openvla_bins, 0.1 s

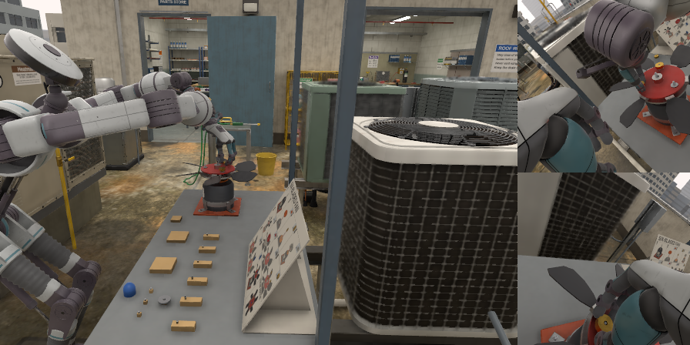R -154 -57 1535, -1 95 31, 74 22 -64, 18, tips 18 42 152, 36 78 154, 9 83 155. L -296 -236 1698, -1 95 31, -93 -12 34, 27, tips 21 -35 153, 34 -81 155, 9 -82 155. Base. Camera 637, 2 -95 -31

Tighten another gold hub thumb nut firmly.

128 128 128 128 129 127 48 128 125 128 128 130 128 128 131 128 128 128 128 128 128 128 57 128 128 128 128 128 128 128 128 128 128 128 128
